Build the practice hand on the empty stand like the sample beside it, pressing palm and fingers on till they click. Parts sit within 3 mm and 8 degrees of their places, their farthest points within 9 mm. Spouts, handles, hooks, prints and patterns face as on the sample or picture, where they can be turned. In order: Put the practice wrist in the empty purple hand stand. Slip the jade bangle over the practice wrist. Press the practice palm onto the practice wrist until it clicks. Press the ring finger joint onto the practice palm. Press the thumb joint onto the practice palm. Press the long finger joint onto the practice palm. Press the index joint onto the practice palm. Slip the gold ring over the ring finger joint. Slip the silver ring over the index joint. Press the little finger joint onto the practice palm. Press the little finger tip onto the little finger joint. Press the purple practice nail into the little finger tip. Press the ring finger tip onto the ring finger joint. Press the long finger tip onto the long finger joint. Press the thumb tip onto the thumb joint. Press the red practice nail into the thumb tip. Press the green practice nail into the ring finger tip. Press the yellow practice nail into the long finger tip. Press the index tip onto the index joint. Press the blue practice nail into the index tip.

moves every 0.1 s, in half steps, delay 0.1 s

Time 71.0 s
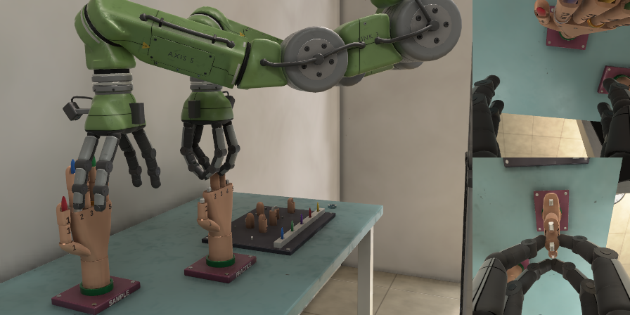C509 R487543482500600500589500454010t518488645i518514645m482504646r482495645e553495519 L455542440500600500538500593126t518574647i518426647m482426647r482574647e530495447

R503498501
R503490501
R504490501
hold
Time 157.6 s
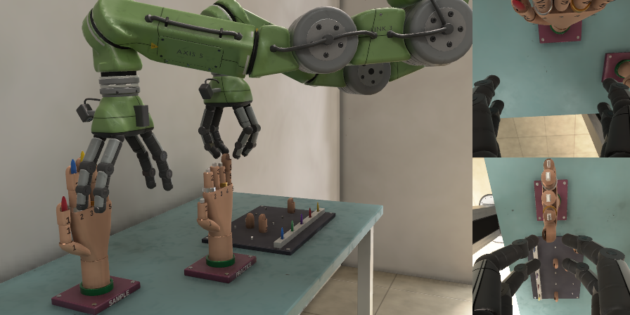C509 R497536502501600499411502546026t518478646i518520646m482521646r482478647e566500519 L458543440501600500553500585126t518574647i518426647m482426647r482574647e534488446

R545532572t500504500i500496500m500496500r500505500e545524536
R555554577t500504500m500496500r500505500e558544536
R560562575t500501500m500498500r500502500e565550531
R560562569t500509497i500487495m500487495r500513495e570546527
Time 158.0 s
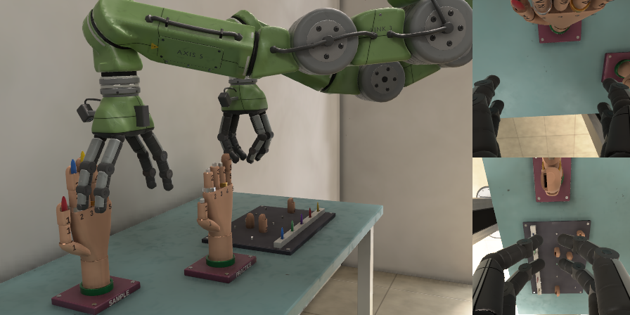C509 R506543516501600499411502546017t518483646i518516646m482517646r482484647e576504526 L458543440501600500553499585126t518574647i518426647m482426647r482574647e534488446

R566566565503500501500t500502500i500499500m500499500r500501500 Le498490501
R569566562t500508498i500489496m500489496r500511496
R571564561t500497502i500506503m500505503r500495503
R571566561i500505502m500504502r500495502
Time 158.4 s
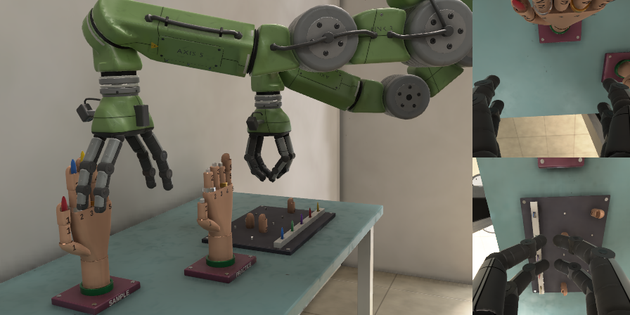C509 R519557529500600500411501546004t518489645i518508644m482509644r482491644e592514531 L458543440501600500553499585126t518574647i518426647m482426647r482574647e534487446

R571566561r500493502
R566564558
R560558554501500502500
R547546541
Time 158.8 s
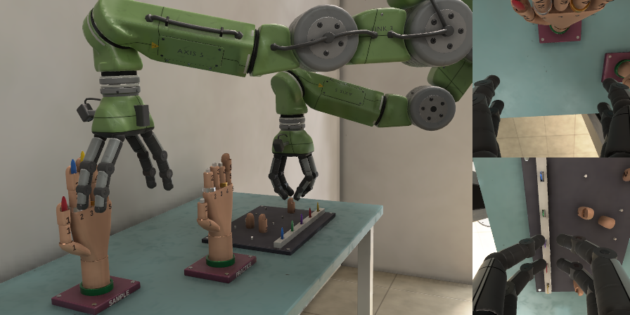C509 R533571542500600499411501546013t518485647i518515647m482514647r482485646e607521533 L458543440501600500553500585126t518574647i518426647m482426647r482574647e534487446

R532532527
R518516515
hold
hold
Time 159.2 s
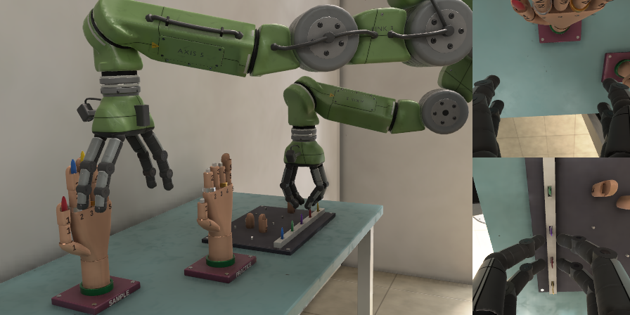C509 R539576547500600499411500546014t518485647i518515647m482515647r482485646e614523532 L458543440501600500553500585126t518574647i518426647m482426647r482574647e534487446

R502500499
R502506499
R503514501
R503522501
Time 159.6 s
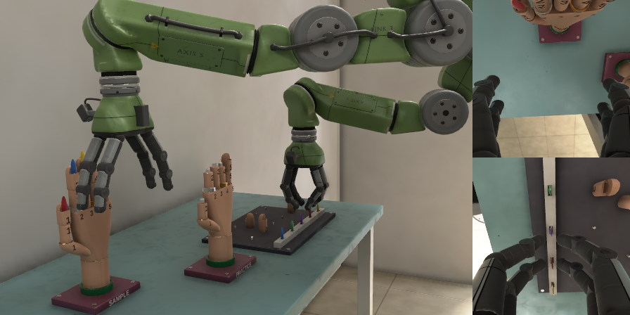C509 R539577547500600500411500546014t518485647i518515647m482515647r482485646e614523532 L458543440501600500553500585126t518574647i518426647m482426647r482574647e534487446

R503528501
R502524499
R502514499
R503506501
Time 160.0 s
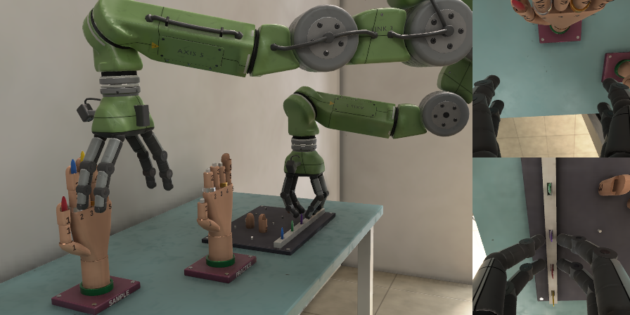C509 R539583547500600500411500546014t518485647i518515647m482515647r482485646e615524532 L458543440501600500553500585126t518574647i518426647m482426647r482574647e534487446

R503502501
hold
Rt500503500i500497500m500497500r500502500
Rt500505500i500495500m500495500r500504500
Rt500506500i500495500r500504500
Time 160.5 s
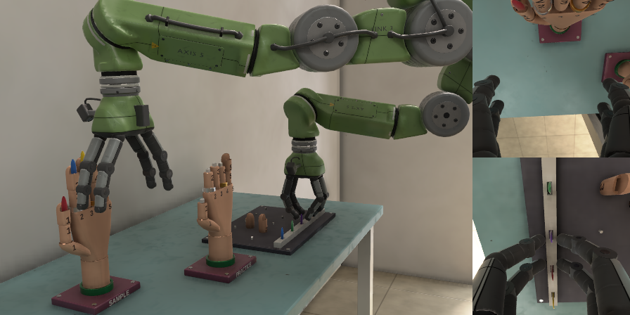C509 R539583547500600500411500546013t518485647i518515647m482514647r482485646e615525532 L458543440501600500553500585126t518574647i518426647m482426647r482574647e534487446

Rt500505500i500495500m500495500r500505500
Rt500505500i500495500m500495500r500505500
Rt500505500i500495500m500495500r500505500
R502498499t500501500i500499500m500495500r500505500
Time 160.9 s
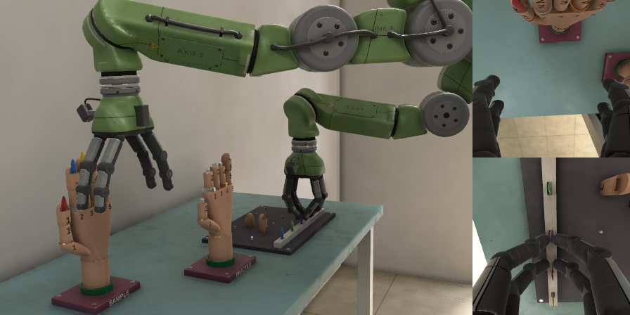C509 R539583547500600500411500546001t518492647i518509647m482509647r482490646e615525532 L458543440501600500553500585126t518574647i518426647m482426647r482574647e534487446

R502492499t500502499i500497499m500498499r500501500
R502482499t500505497i500491496m500494497r500506497
R503472501t500509496i500487494m500489494r500510495
R501464497t500510495i500485493m500487494r500512494
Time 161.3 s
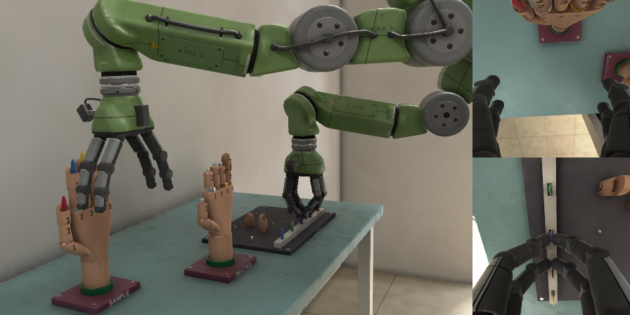C509 R539581547500600500411500546000t518493647i518508647m482506647r482493647e615524532 L458543440501600500553500585126t518574647i518426647m482426647r482574647e534487446

R488452483m500488494
R474444464r500512494
R459438446
R449434435
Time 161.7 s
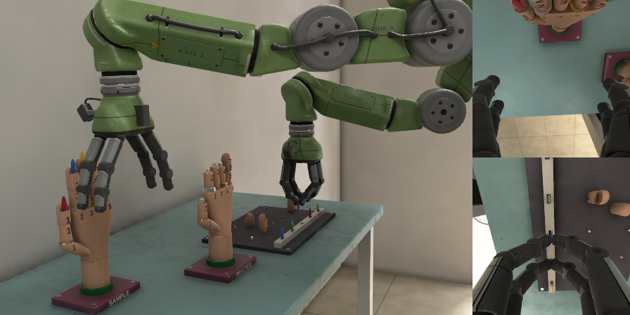C509 R536572544499600500411500546000t518494646i518507647m482505646r482494646e612523532 L458543440501600500553500585126t518574647i518426647m482426647r482574647e534487446

R446432431
R448430431
R450430432
R450428432
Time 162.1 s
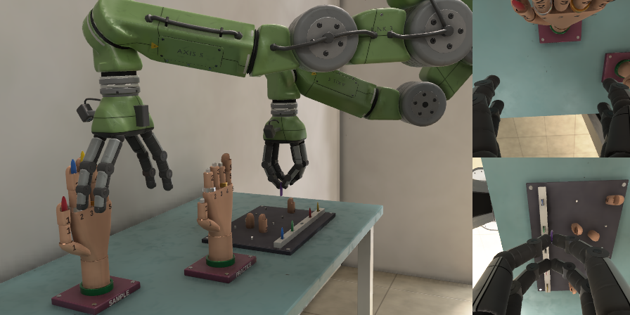C509 R525558530500600500411500546000t518494646i518507647m482505646r482494646e599518531 L458543440501600500553500585126t518574647i518426647m482426647r482574647e534487446

R448430433
R448432431e434442473 Le498502501
R445436430
R445440430
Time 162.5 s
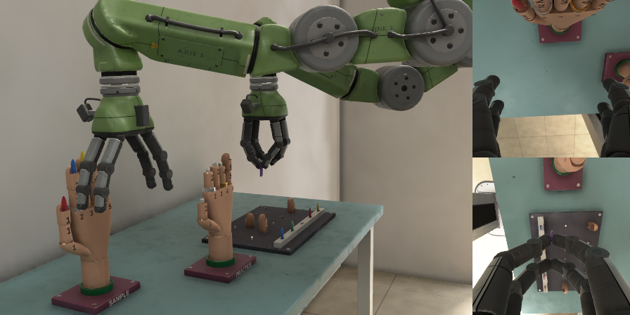C509 R513544515500600500411500546000t518494646i518507647m482505646r482494646e585507527 L458543440501600500553500585126t518574647i518426647m482426647r482574647e534487446

R452450436
R457460447
R471472463
R484484478
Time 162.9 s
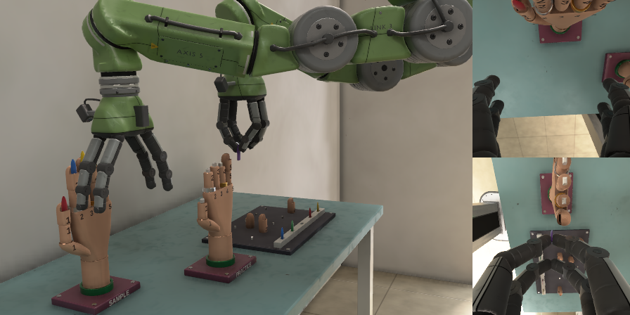C509 R502533501500600500411500546000t518494646i518507647m482505646r482494646e572498520 L458543440501600500553500585126t518574647i518426647m482426647r482574647e534487446

R495492491
hold
hold
hold
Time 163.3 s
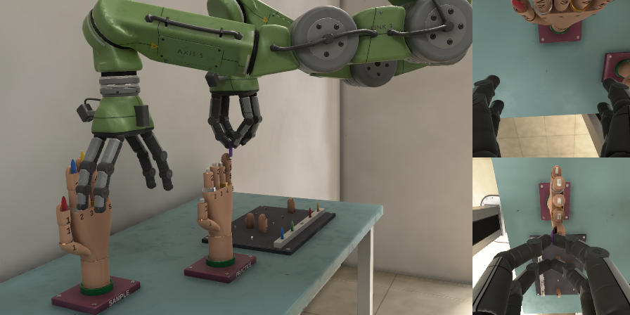C509 R499531498500600500411500546000t518494646i518507647m482505646r482494646e569496518 L458543440501600500553500585126t518574647i518426647m482426647r482574647e534487446

hold
hold
hold
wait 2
R496498506501490496500
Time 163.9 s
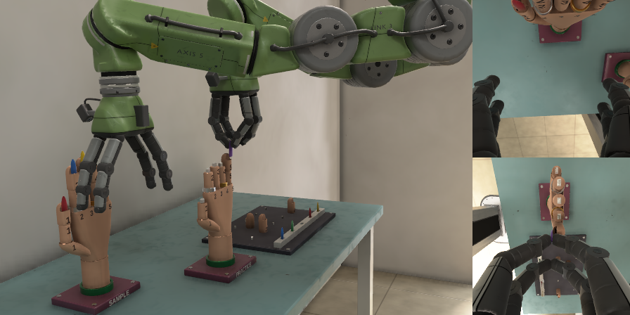C509 R499531498500600500411500546000t518494646i518507647m482505646r482494646e569496518 L458543440501600500553500585126t518574647i518426647m482426647r482574647e534487446

R488498508501480491500
R489502506500484494500
R497506503
R503508501
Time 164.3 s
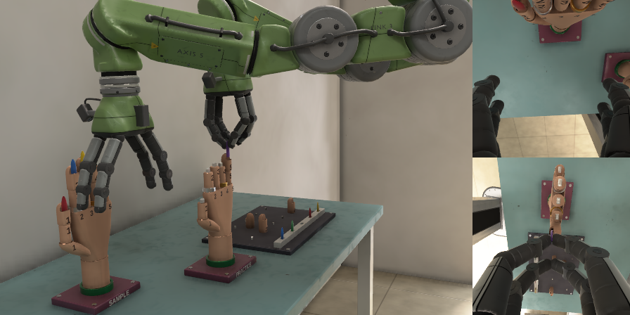C509 R497532499504600500407504537000t518494646i518507647m482505646r482494646e566493518 L458543440501600500553500585126t518574647i518426647m482426647r482574647e534487446

R504508501
R504508501
R504506501
R503504501
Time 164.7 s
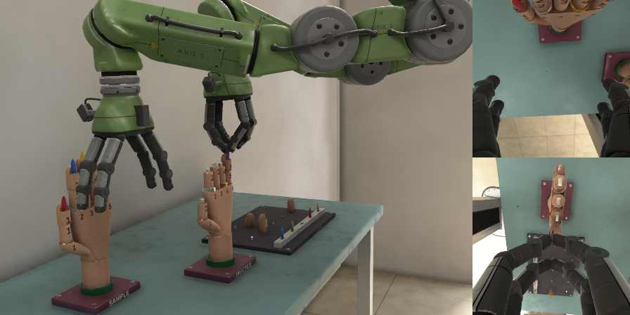C509 R497534499504600500407504537000t518494646i518507647m482505646r482494646e566495518 L458543440501600500553500585126t518574647i518426647m482426647r482574647e534487446

hold
R503502501
hold
Rt500507497i500489495m500491496r500509496
Rt500502499i500496499m500497499r500503499
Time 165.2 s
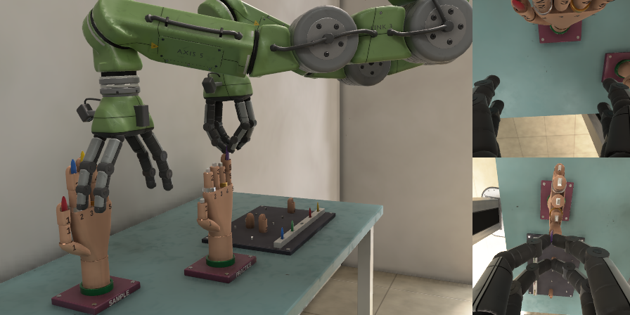C509 R497534499504600500407503537000t518494646i518507646m482505646r482494646e566495518 L458543440501600500553500585126t518574647i518426647m482426647r482574647e534487446

Rt500499500i500501500m500501500r500499500
Rt500499500m500501500r500499500
Rt500499500i500503500m500502500r500498500
Rt500498499i500503500m500502499r500498499
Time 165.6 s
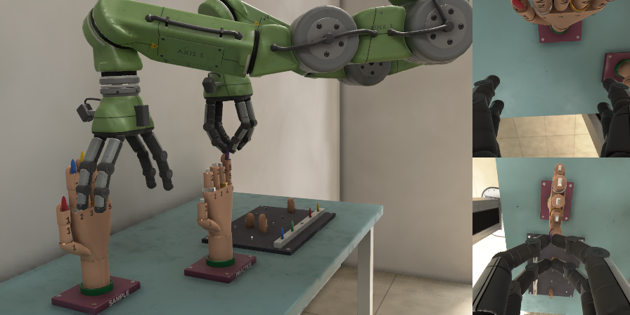C509 R497534499504600500407503537000t518492647i518508646m482506646r482492646e566495518 L458543440501600500553500585126t518574647i518426647m482426647r482574647e534487446

Rt500497500i500505501m500503500r500498500
Rt500497500i500506501
Rt500499500m500502500r500499500
R503492501501498502500i500506502
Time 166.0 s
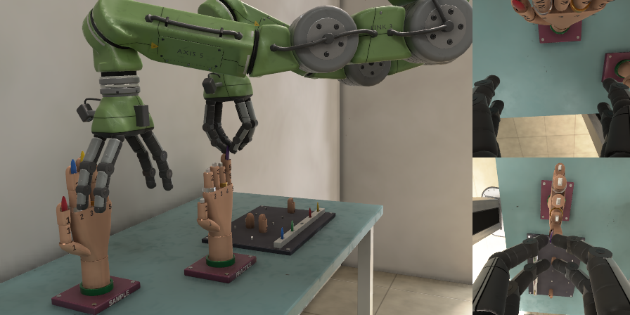C509 R497534499504600500407504537004t518489647i518509646m482509646r482490646e566496518 L458543440501600500553500585126t518574647i518426647m482426647r482574647e534487446

R503482501499498504500i500506502
R503476501500500506500i500502501m500501500
R503478501t500499500i500499500m500502501r500499501e506486500 Le498502501
R504486501501500502500i500498499e503490501
